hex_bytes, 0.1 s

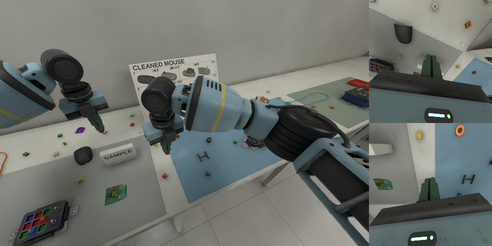R -63 374 274, -2 100 -1, 84 2 55, 3. L -304 328 335, -1 100 0, 84 0 55, 3. Base. Head 0 43. Camera 458, 0 68 73, 100 0 0

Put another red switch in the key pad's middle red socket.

800800800800800800F95800800800800800800FA57748D782A800800
